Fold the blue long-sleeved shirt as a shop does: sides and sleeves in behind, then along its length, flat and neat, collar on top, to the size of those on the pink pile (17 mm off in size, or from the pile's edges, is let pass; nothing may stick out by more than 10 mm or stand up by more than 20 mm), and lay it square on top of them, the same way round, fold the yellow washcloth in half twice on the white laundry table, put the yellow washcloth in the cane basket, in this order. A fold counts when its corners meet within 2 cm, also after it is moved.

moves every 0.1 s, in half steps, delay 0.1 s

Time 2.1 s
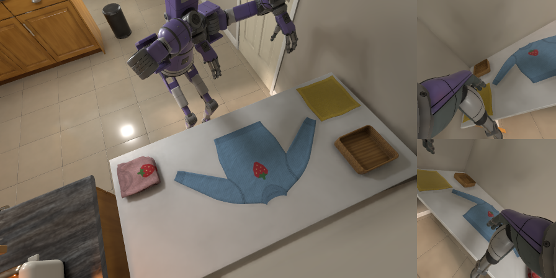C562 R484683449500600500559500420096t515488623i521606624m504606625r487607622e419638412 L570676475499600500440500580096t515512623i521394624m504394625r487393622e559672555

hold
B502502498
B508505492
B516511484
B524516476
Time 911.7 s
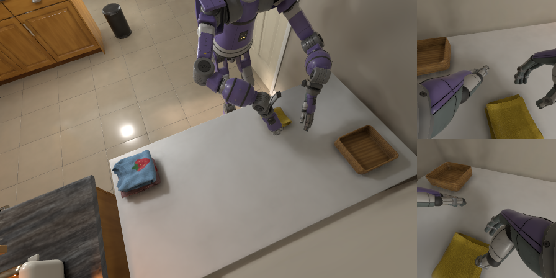C562 R563734398525584549540537416060t515509624i521584625m504584625r487584622e474665425 L590734409446583512460463584029t557396574i527357597m504347603r482356598e620697498

R463492523478486497500e445482507 L496500505491502492500
R461494527476486495500 L498502507491502492500
R460496530475484497500 L498506507491502492500
R457496533474482495500t500499500 L496506505491502492500t501500500
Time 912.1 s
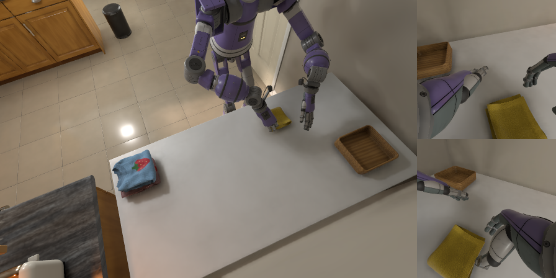C562 R555733403523590536549521416061t515509624i521585625m504585625r487585622e461662427 L590734410452587507459471586029t556396574i527357597m504347602r482356598e621699501

R455496537472482496500 L496506508490502490500
R457498540472482496500i500501500m500501500r500501500 L493506510490502487500
R457500543472484493500 L491510512488502484500
R458500544471486492500i500501500m500501500 L487514512487502480500t498500500
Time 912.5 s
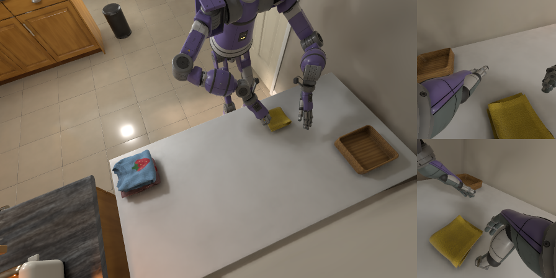C562 R544732411523596516562499421062t515508624i521585625m504586625r487586622e447664434 L589736412461592499458483589030t558397574i527357597m504347602r482356598e622701505

R458502550470490487500 L482516516487502477500
R456504551471492485500t500499500i500501500m500501500r500501500 L478520517487502477500t499500500
R456506554471492485500e438516557 L475524517485502477500t498499500
R458508554471494485500t500498500i500501500m500501500r500502500e445512557 L471526517485502477500
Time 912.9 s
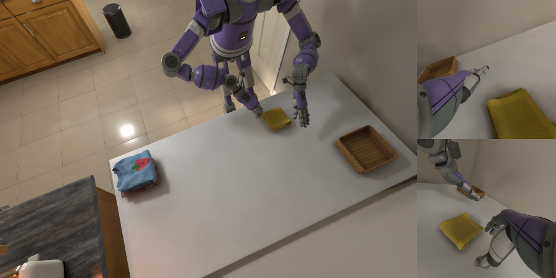C562 R536732420531595498565478428063t515508624i521586625m504586625r487586622e432668446 L586740415476597491458498591030t557397574i527357597m504347602r482356598e620705509

R458510557471494485500 L469528519485502477500t498499500
R460510556471494485500i500501500m500501500 L471530517485502477500t501500500
R461512557468492484500 L471532517486502475500t500500501
R464512555469492486500t500499500i500502500m500501500r501501500 L474528515486500475500
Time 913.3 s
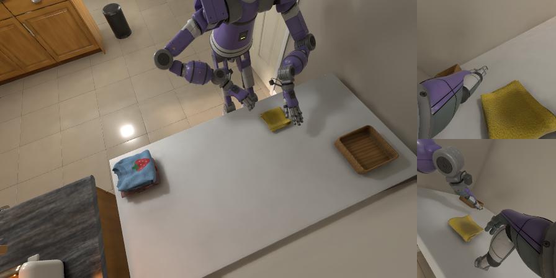C562 R527734432542588479564455438066t515506624i521587625m504587625r487588622e422670458 L580747419494598480461516590029t556396574i527357597m504347602r482356597e615711513

R468514554473494485500m500501500 L480530513486500478500t499500500
R470516556475496484500t500498500m500502500r500501500 L481530512487500480500t501500500
R473518551478498484500r500501500 L484526509489498483500t500500499e482512506
R476518548483498485500i500501500r500501500 L486524508490498487500e484512505
